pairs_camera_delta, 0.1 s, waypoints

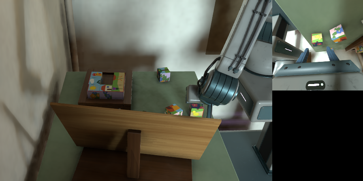R 198 29 893, 1 17 99, -100 -5 1, 62. Camera 612, 3 -81 -58

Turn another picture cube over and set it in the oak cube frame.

position x=+0 y=+3 z=+4 rotation rx=-0.3 ry=-0.1 rz=-0.2
